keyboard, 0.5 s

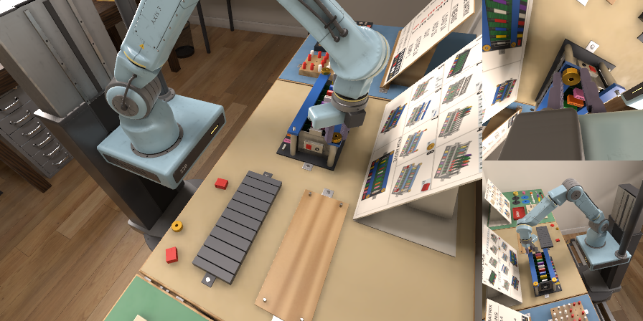R 178 456 444, 0 100 -1, -98 0 -20, 24. Base. Camera 567, -9 76 65, 99 11 0

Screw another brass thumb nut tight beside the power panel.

> a5 r1 s11 e64 l1 x24
